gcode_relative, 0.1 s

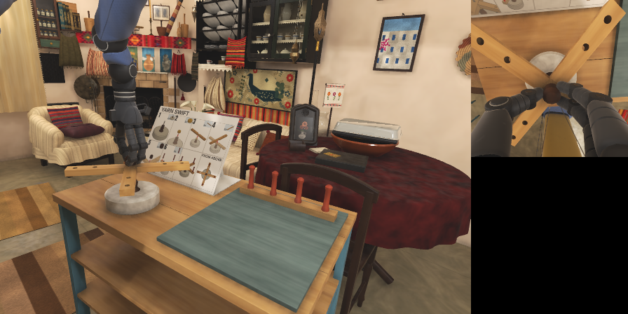R 556 191 159, 0 0 -100, 7 -100 0, 22, tips 0 -21 176, 15 22 178, -15 24 178. Base. Camera 188 -628 446, 69 66 -31, 70 -71 5

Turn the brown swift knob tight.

G91 G1 X0.6 Y-0.7 Z0.0 A0.0 B0.1 C-11.0 S7.1
